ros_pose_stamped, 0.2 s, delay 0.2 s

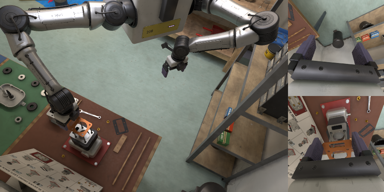R 286 -543 256, 0 0 -100, -61 79 0, 73. L 250 12 319, 0 0 -100, 0 100 0, 94. Base. Camera 774 -526 1164, -44 33 -84, 44 89 12
right_pose: {position: {x: 0.2857, y: -0.5433, z: 0.2564}, orientation: {x: -0.321, y: 0.947, z: -0.002, w: 0.001}}
right_gripper: {position: 0.0733}
left_pose: {position: {x: 0.2501, y: 0.0122, z: 0.3191}, orientation: {x: 0.000, y: -1.000, z: 0.000, w: 0.000}}
left_gripper: {position: 0.0940}
base: {forward: 0.0000, left: 0.0000, turn_left: 0.000}

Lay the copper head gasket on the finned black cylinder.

right_pose: {position: {x: 0.2860, y: -0.5433, z: 0.2290}, orientation: {x: -0.321, y: 0.947, z: -0.004, w: 0.001}}
right_gripper: {position: 0.0675}
left_pose: {position: {x: 0.2500, y: 0.0126, z: 0.3191}, orientation: {x: 0.000, y: -1.000, z: 0.000, w: 0.000}}
base: {forward: -0.0001, left: -0.0001, turn_left: 0.000}
